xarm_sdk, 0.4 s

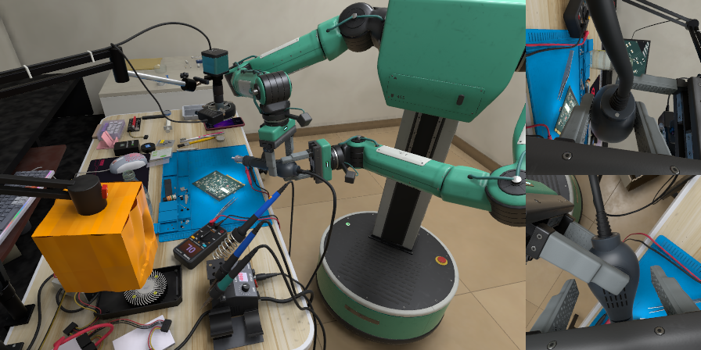R 458 -285 141, 0 15 -99, 100 0 0, 82. L 460 -267 131, 72 -69 -11, 0 -16 99, 44. Camera 1113 81 626, -69 -45 -57, -54 84 0
right.set_servo_cartesian([457.7, -284.7, 140.9, -180.0, -8.6, 90.1])
right.set_gripper_position(631)
left.set_servo_cartesian([459.9, -267.1, 131.2, 96.4, -6.8, 45.5])
left.set_gripper_position(340)

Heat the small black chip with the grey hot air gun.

right.set_servo_cartesian([435.4, -313.2, 190.4, -180.5, -5.6, 98.5])
left.set_servo_cartesian([459.8, -266.9, 131.7, 96.1, -6.9, 45.4])
left.set_gripper_position(264)
